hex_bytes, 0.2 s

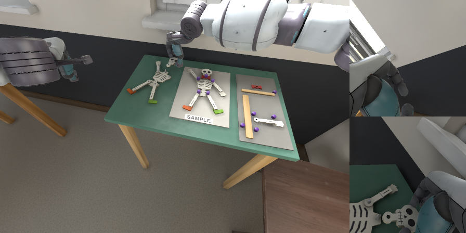R -1 431 651, -1 100 -1, -43 0 90, 28, tips 24 25 136, 24 92 138, 9 56 79. L -371 326 443, -21 91 37, 44 42 -79, 8, tips 25 -38 133, 26 -79 136, 9 -54 93. Base. Camera 474, 0 81 59, 100 0 0

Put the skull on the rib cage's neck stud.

7FA805806800800800E3F800800800800800800800800800800800800800800800ED3800800800800800800800800800800800800
